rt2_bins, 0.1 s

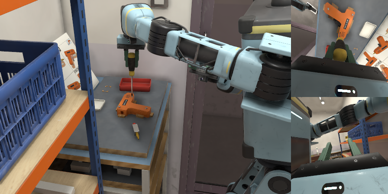R 259 10 1135, 6 87 48, 100 -9 3, 52. L 560 -41 1074, 0 1 -100, 95 31 1, 29. Base. Camera 16 989 1571, 37 -79 -49, -91 -42 0

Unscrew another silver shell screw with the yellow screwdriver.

0 128 128 128 128 128 128 135 128 128 132 128 128 119 255 128 128 128
